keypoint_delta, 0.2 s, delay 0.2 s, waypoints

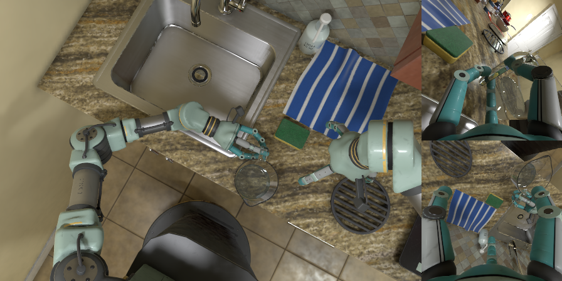R 267 729 69, 0 100 0, -88 0 47, 142, tips 0 -82 147, 71 41 147, -71 41 147. L 144 972 125, 90 17 -40, 4 -95 -30, 29, tips 0 38 147, 8 -5 144, -16 -11 147. Camera 1042, -1 99 16, 100 1 0

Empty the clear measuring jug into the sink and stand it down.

R499500500501500501501500501 L500469501501493500499503496t500504499i486508491m498504499
